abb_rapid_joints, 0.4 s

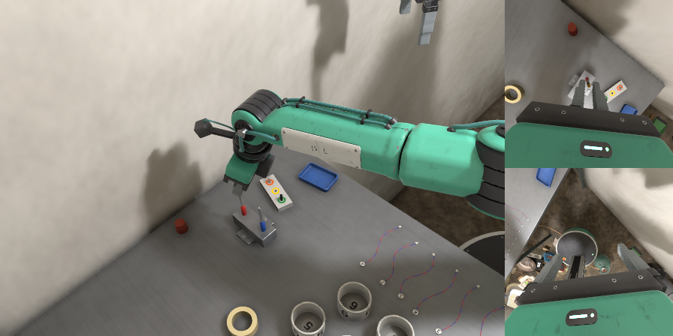R joints -27 133 44 124 -54 77 -125, 435 -248 299, 0 0 -100, 0 -100 0, 110. L joints 96 -1 -111 41 107 -64 14, 823 -27 125, 27 -14 -95, -45 -89 1, 15. Torso joints 640. Camera 764 568 818, 3 -68 -73, -99 7 -11
T_ROB_R: MoveAbsJ [-26.8,132.5,43.5,123.9,-54.1,76.5,-124.9], vmax, fine, tool0;
T_ROB_R: g_MoveTo 110.0;
T_ROB_L: MoveAbsJ [96.3,-1.4,-111.3,40.8,106.5,-63.8,14.1], vmax, fine, tool0;
T_ROB_L: g_MoveTo 15.2;
Set_torso [639.9];

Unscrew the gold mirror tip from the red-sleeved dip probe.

T_ROB_R: MoveAbsJ [-26.7,132.5,43.5,124.0,-54.2,76.5,-124.9], vmax, fine, tool0;
T_ROB_L: MoveAbsJ [92.0,-2.8,-102.0,29.9,110.8,-70.7,-33.0], vmax, fine, tool0;
